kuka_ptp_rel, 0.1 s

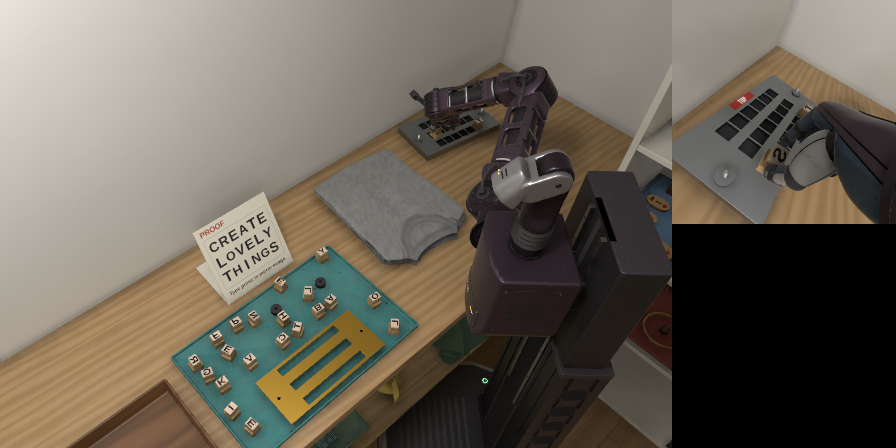R joints 51 122 -87 103 62 -69 142, 120 -662 87, 18 -20 -96, -76 -65 -1, 11, tips 14 22 105, 13 54 106, 5 37 54, -9 35 48, -18 35 43. Torso joints 593. Base. Camera 384 696 1246, 1 -65 -76, -100 -3 1

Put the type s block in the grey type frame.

PTP_REL {A1 0.13, A2 0.19, A3 -0.52, A4 -0.61, A5 0.62, A6 0.16, A7 0.11}
GRIP(0.0)
